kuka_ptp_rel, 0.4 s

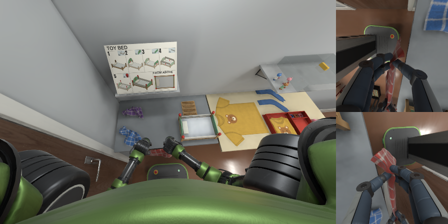R joints -48 -16 93 -24 -60 -124, 276 -30 103, -21 0 -98, -98 0 21, 0, tips 0 -8 146, 12 4 147, -12 4 148. L joints -25 -26 100 -15 -50 -148, 277 141 102, -21 0 -98, 98 0 -21, 0, tips 0 8 146, 12 -7 148, -12 -5 148. Torso joints 836. Base. Camera 95 -3 1063, 47 -3 -88, -6 -100 0

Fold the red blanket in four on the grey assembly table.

R: PTP_REL {A1 6.45, A2 5.43, A3 -5.63, A4 2.75, A5 2.22, A6 -7.21}
L: PTP_REL {A1 4.58, A2 6.55, A3 -5.35, A4 3.27, A5 -0.76, A6 -6.37}
L: GRIP(0.4)
